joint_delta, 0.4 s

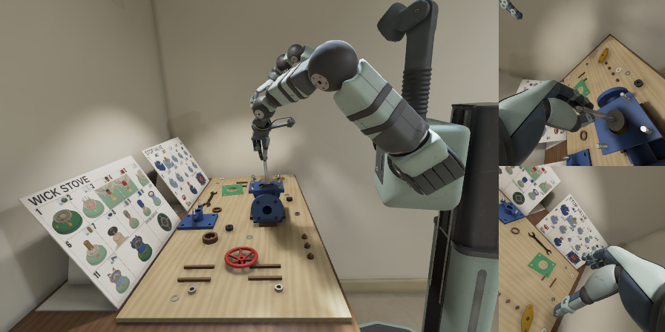R joints 153 23 38 55 65 -50 -69, 562 -285 401, 0 -1 -100, 97 22 0, 81, tips 13 -10 103, 18 89 104, 3 90 105, -11 90 102. L joints 141 19 53 97 23 -29 -50, 497 -14 229, -1 -4 -100, -50 86 -3, 2, tips 12 -29 104, 21 -45 106, 5 -42 104, -8 -36 47. Torso joints 673. Base. Camera 260 821 417, 32 -91 -24, -95 -32 -6

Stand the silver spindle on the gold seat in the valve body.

R499499499497499498500500 L490498496507496512498498t504489497i496510496m500499500r500500500 B500500500
